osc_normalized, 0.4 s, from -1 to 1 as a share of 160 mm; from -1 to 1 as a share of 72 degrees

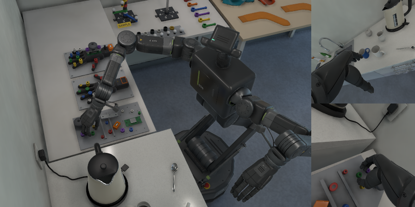R 644 -188 887, 7 2 -100, 96 28 7, 31, tips 15 24 125, 24 70 126, 6 70 125, -10 41 65, -22 39 60. L 352 504 1200, 0 0 -100, -100 0 0, 96, tips 15 12 123, 21 -106 124, 4 -106 125, -13 -107 122, -28 -104 102. Base. Camera 914 705 2250, -37 -50 -78, -83 55 4

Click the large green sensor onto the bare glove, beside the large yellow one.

[-0.001, -0.003, -0.031, 0.000, 0.000, 0.000, 0.36, 0.000, 0.000, 0.000, 0.000, 0.000, 0.000, 0.000, 0.000, 0.000, 0.000, 0.000, 0.000, 0.000, 0.000, 0.000, 0.000, 0.000, 0.000, 0.000, 0.000, 0.000, -1.00, 0.000, 0.000, 0.000, 0.000, 0.000, 0.000, 0.000, 0.000, 0.000, 0.000, 0.000, 0.000, 0.000, 0.000, 0.000, 0.000, 0.000, 0.000]
